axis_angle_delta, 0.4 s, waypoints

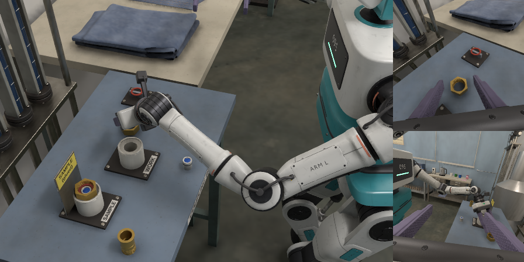R 408 -255 287, 8 98 -20, 100 -8 0, 128. L 651 -41 65, 38 -62 -68, -85 -52 0, 74. Camera 427 898 940, 3 -71 -70, -100 -4 -1

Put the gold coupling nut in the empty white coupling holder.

right position: 0.0 0.0 0.0
left position: 1.0 -1.2 -2.8; rotation: -0.05 -0.06 1.00 0.6
